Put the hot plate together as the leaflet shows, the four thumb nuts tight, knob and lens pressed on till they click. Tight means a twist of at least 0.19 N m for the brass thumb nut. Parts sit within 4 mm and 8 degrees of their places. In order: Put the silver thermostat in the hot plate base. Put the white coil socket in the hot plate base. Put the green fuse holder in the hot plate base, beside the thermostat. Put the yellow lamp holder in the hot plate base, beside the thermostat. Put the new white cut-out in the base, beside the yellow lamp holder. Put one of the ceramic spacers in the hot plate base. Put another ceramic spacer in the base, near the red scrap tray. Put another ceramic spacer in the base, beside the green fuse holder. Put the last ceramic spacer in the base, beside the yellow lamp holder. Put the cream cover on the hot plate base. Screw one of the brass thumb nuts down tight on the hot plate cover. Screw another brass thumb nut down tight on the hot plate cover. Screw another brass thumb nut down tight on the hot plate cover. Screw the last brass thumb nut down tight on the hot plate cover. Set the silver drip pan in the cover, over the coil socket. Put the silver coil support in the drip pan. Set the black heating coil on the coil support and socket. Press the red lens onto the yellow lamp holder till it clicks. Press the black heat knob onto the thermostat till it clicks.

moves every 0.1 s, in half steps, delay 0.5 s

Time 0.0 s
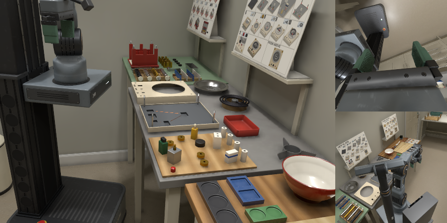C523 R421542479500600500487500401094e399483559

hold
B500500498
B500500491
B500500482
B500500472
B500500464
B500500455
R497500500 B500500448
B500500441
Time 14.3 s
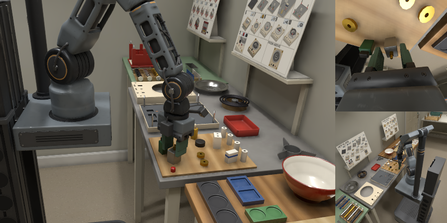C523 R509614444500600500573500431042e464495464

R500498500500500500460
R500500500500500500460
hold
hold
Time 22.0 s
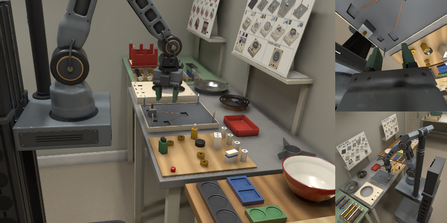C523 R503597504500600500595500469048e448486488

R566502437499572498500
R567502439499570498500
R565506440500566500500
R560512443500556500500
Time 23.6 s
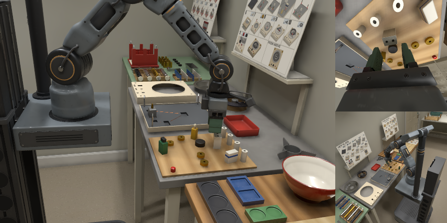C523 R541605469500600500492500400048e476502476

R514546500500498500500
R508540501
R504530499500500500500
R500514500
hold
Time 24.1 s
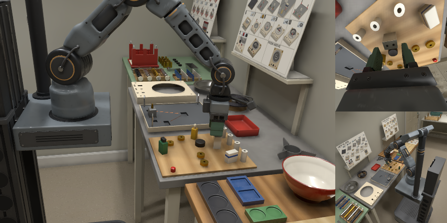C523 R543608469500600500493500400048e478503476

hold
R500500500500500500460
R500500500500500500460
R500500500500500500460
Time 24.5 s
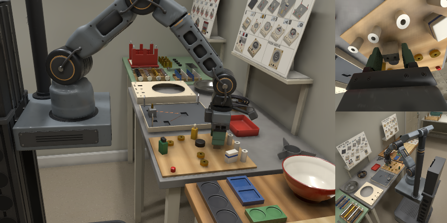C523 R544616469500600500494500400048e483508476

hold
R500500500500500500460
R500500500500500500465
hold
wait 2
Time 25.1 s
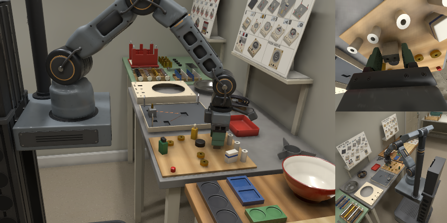C523 R544616469500600500494500400044e483509476

hold
R500492500
R500482500
R499462506
R493446517500498500500
R482440547500492500500
R468446576500486500500
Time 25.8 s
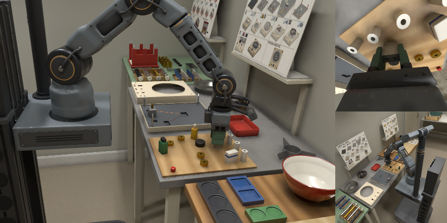C523 R544616469500600500494500400034e483509476

R460464596500484500500
R455482603501484502500
R453494607501482502500
R454498608501482502500
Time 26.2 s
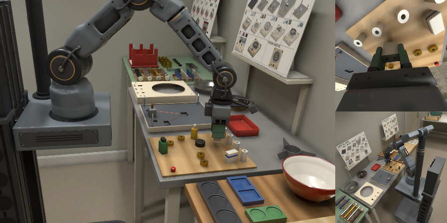C523 R544609470500600500494500400034e480505477

R454500608500482500500
R454502608500484500500
R456506604501486502500
R459516595501486502500
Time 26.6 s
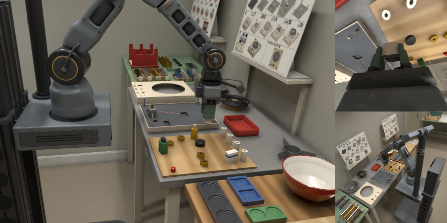C523 R536601489500600499505499400034e471497485

R472532564
R484544533
R495540511
R500528503
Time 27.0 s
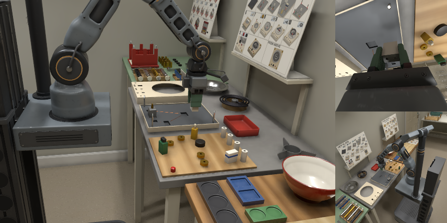C523 R526601511501600499518499402034e466495494

hold
hold
R500500500
R500500500
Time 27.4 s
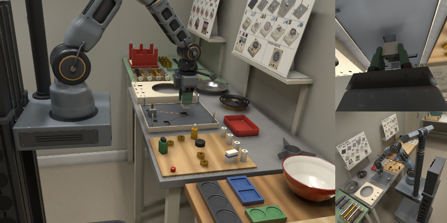C523 R520606525500600499524499403034e466497501

hold
hold
R500506500
R500512500
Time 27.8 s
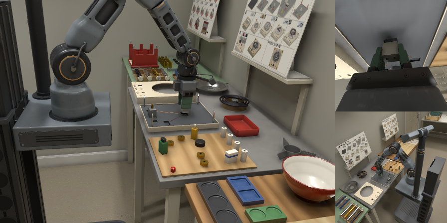C523 R520610526500600500524500403034e468499502

R500514500
R500512500
R500510500
R500508500
hold
R499502498
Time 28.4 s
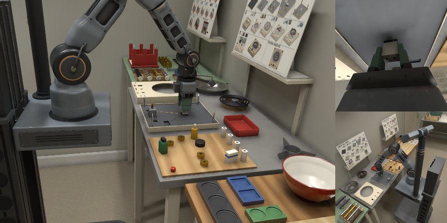C523 R520612526500600500524500403034e469499502

hold
hold
R500504500
R500508500500500500514
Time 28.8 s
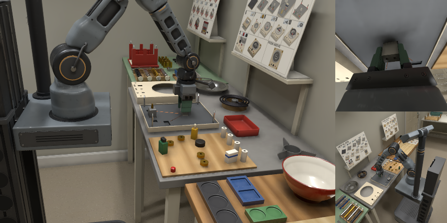C523 R520614526500600500524500403034e470500503

R500506500500500500509
R500502500
hold
hold
hold
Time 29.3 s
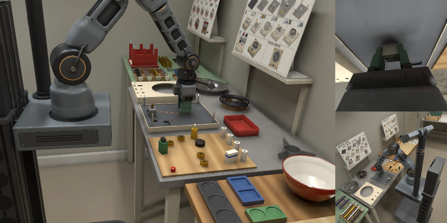C523 R520614526500600500524500403034e471500503

hold
hold
R500478500
R499454498
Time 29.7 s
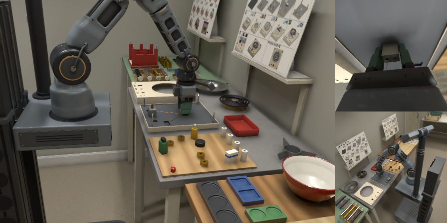C523 R520615526500600500524500403043e471501503

R497432492500502500500
R496426483500506500491
R491438462500518500500
R483460444501532502500
R480480433501538502500
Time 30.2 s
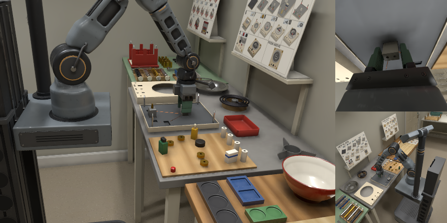C523 R520612526500600500524500403043e470500503

R480492433500538500500
R480498433498538501500
R480498433498538501500
R481498435500538500500
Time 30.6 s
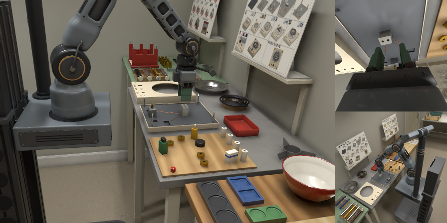C523 R518599520500600500515500401035e462493497

R481500435499536498500
R480500433498536501500
R480500433498538501500
R480500433500538500500
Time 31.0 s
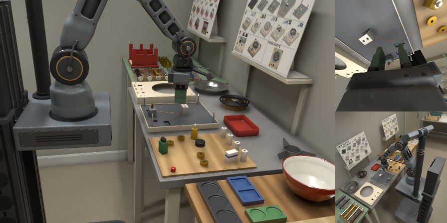C523 R514597506500600500486500401034e456489491

R480500433499538498500
R480500433500538500500
R480500433498538501500
R480500433498538501500
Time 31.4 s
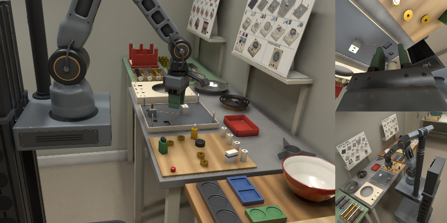C523 R509597492500600500460500408034e452487486

R480500433498536501500
R478504430500536500500
R478508430499532498500
R485522447497520500500
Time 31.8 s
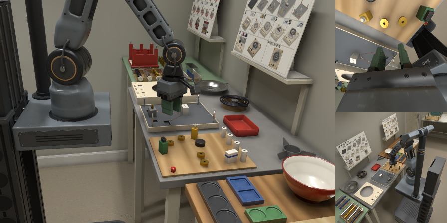C523 R505597478500600501436501423034e448486481

R491534470498508501500
R496534488
R498524497
hold
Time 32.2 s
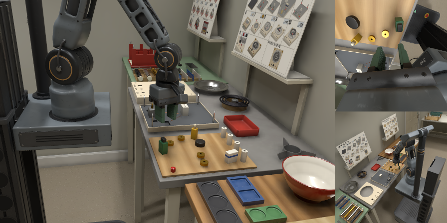C523 R501598464500600501418500443034e446486477

R501504502
hold
hold
hold
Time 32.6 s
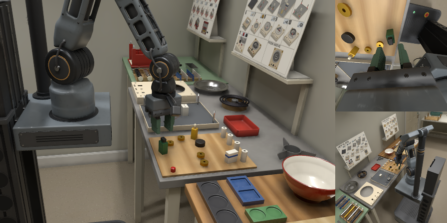C523 R499604458500600500414500448034e450487474

R504512495
R506528491
R508544487
R506550488
R503542493
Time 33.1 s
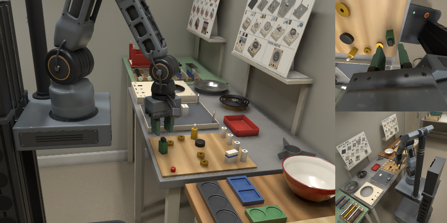C523 R499605458500600500415500448034e451487474

R502528499
R500514500
hold
hold
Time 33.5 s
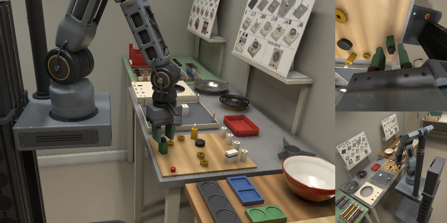C523 R500611456500600500415500448034e456490471

R500500500500500500466
hold
hold
hold
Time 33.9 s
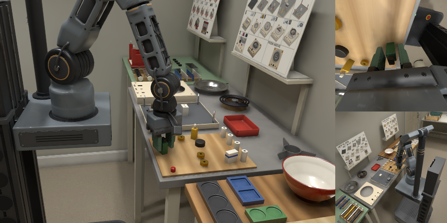C523 R500617456500600500415500448034e462493469

hold
hold
hold
hold
R500492500
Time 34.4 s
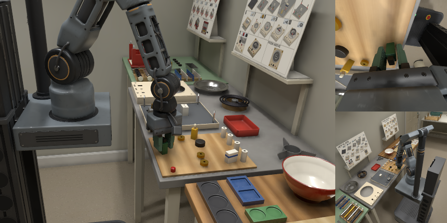C523 R500617456500600500415500448023e462493469

R500480500
R500462500
R500448503
R498434521500492500500
R493430542500482500500
R488448560500472500500
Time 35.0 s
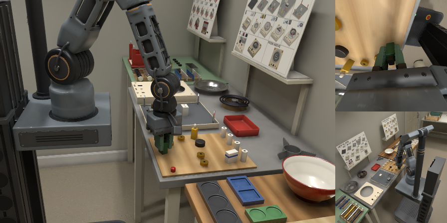C523 R500616456500600500415500448019e462493469

R485474566501466502500
R486492571501462502500
R486498574501462502500
R486500574500462500500
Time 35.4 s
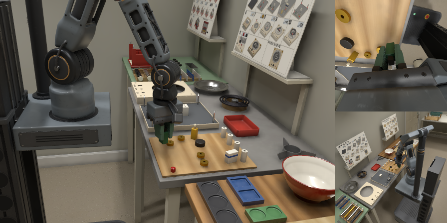C523 R500606457500600500416500446019e453488473

R486502574500462500500
R486502574503462500500
R484500575503462500500
R486500574500462500500
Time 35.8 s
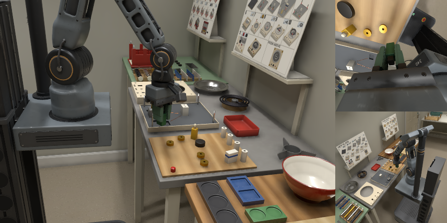C523 R497599470500600499430500428019e444485479

R486502574500462500500
R486502574501462502500
R484502575501462502500
R484500575503462500500
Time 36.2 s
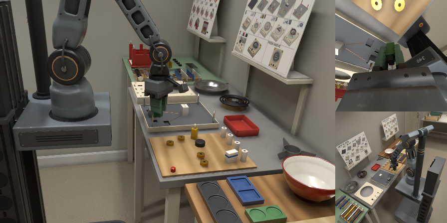C523 R494599486500600499452499412019e441484483

R486502574503462500500
R486502574500462500500
R484504575500462500500
R485518576501468502500
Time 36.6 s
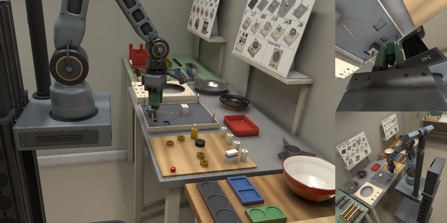C523 R491598501500600499478499402019e440484486

R486536571501476502500
R492548547500486500500
R497550519502494499500
R500542503
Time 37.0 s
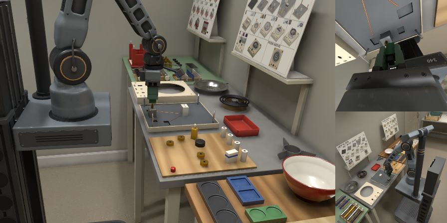C523 R488599516500600499505499400019e441485490

R500528500
R500514500
hold
hold
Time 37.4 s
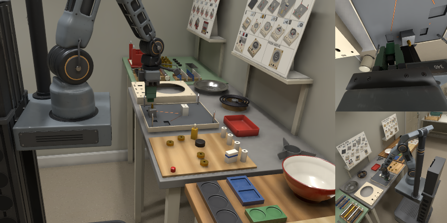C523 R486605530500600499523499403019e446487499

hold
hold
R502506499
R502512499
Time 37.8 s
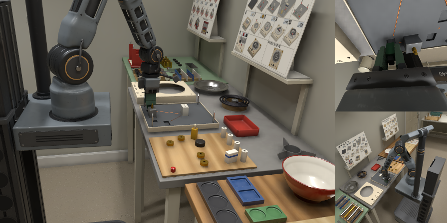C523 R485611530500600500524500403019e451490503

R502514499
R502512499
R502510499
R500510500
hold
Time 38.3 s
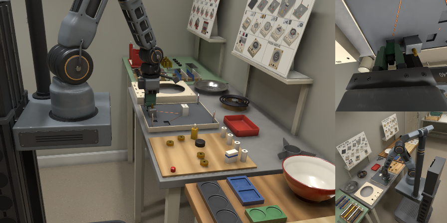C523 R486612530500600500524500403019e451490503

hold
R500500500
hold
hold
